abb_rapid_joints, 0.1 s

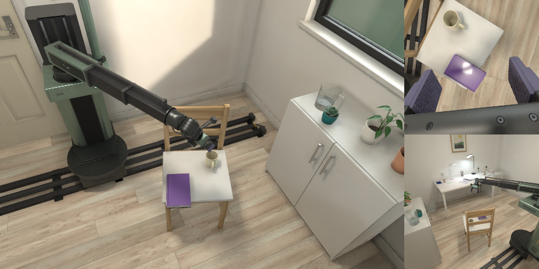R joints -31 215 209 29 -85 -82, 727 505 926, -18 46 -87, 93 36 0, 94. Torso joints 615. Base. Camera 1472 114 1870, -61 31 -73, 40 91 6
MoveAbsJ [-30.7,215.3,209.2,29.4,-85.3,-82.0], vmax, fine, tool0;
g_MoveTo 94.0;
Set_torso [614.8];
Set_base [0.0,0.0,0.0];

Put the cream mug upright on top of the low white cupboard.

MoveAbsJ [-33.7,210.0,203.9,29.6,-85.4,-81.4], vmax, fine, tool0;
